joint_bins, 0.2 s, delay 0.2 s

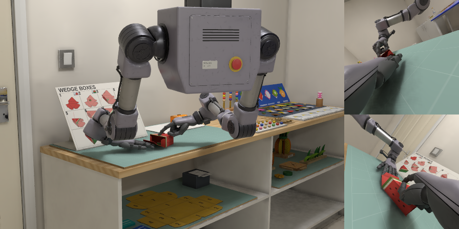R joints 19 2 88 59 -80 -65, 550 -105 837, 16 39 -91, 34 84 42, 0, tips 32 78 95, 27 113 120, 5 41 64, -11 37 59, -27 36 54. L joints 26 0 67 57 -92 -87, 517 93 768, -1 -35 -94, 0 94 -35, 31, tips 56 -104 74, 30 -143 97, 5 -155 100, -20 -146 96, -44 -122 85. Torso joints 453. Base. Camera -1327 659 1297, 91 -37 -17, -37 -93 0

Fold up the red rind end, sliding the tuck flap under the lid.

129 128 128 128 128 129 0 128 128 128 128 128 128 128 128 128 128 128 128 128 128 128 127 133 129 133 127 127 94 128 128 128 128 128 128 128 128 128 128 128 128 128 128 128 128 128 128 128
